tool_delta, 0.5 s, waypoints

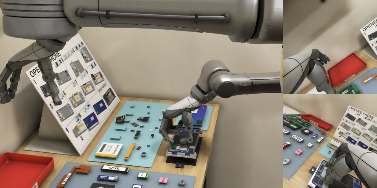R 91 685 1222, -2 98 -22, -98 3 20, 6, tips 17 35 122, 19 67 124, 6 47 80, -11 43 71. L -258 426 989, 0 100 0, 97 0 -23, 104, tips 9 10 133, 25 -112 135, 6 -113 135, -11 -113 131. Base. Camera 736, -1 39 92, 100 2 0

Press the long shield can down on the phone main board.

R502515504476476496503t500498500i500502500m500500500r500500500 L499500500 B500500500
